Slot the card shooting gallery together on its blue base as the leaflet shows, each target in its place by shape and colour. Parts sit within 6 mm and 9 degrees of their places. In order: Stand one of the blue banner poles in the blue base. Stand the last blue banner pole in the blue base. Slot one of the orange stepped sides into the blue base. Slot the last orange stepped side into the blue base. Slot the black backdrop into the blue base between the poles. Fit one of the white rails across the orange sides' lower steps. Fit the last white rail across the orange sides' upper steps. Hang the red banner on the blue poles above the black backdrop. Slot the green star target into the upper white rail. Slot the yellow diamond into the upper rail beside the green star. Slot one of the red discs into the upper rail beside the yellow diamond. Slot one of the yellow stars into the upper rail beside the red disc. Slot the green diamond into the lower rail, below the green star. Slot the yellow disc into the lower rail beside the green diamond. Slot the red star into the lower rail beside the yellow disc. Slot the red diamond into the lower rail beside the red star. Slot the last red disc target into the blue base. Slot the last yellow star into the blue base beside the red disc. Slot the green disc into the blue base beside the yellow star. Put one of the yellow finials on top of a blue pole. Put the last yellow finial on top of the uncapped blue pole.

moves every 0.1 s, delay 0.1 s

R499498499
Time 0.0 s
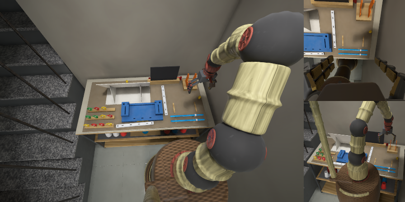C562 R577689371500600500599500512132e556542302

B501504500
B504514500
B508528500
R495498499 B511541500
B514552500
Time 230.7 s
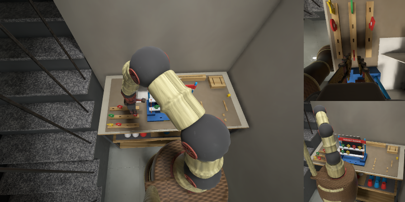C562 R465729351500600500497500600020e496567310

R502520500
R502523499
R501521500500500500480
R501517499
R500510499
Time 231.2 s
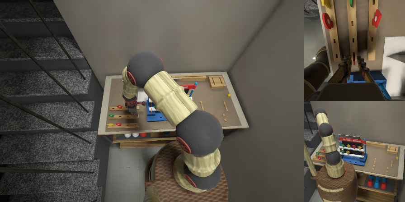C562 R465740351501600499498501600020e493575315

R501504499
hold
hold
R501498499
hold
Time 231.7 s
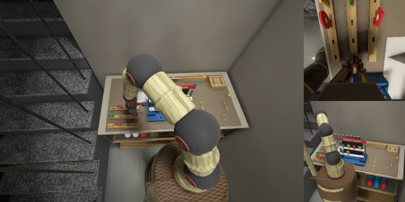C562 R465741351501600500498500600005e493576315

hold
hold
R501492499
R501484499
R503471499
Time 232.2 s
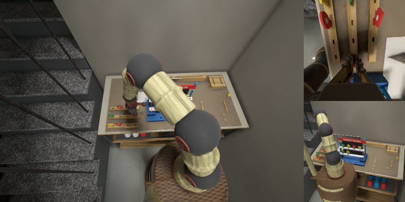C562 R465739351500600500498500600005e493574314

R506460499
R514453498
R524454496
R537462495
R548471495
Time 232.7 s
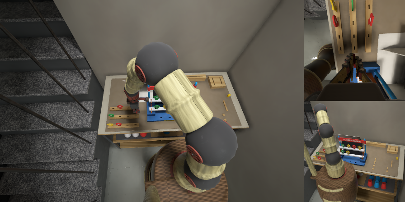C562 R474719350500600500497500600005e504558306

R555481494
R558486494
R559489494
R559490495
R560490497
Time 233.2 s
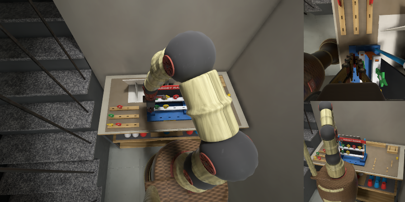C562 R501711348499600500498500600005e521549301

R560490500500500499500
R559489506
R557489511
R553490516
R547492519
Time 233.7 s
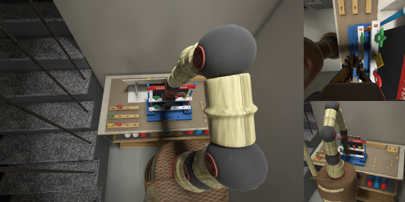C562 R528707351499600500498500600005e535546299

R537496519
R527501517
R517512511
R510521506
R504521502
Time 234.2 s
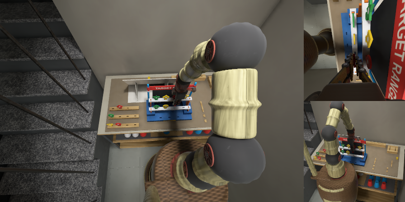C562 R541710358500600499498501600005e541550306

R502514501
R500506499
hold
hold
hold
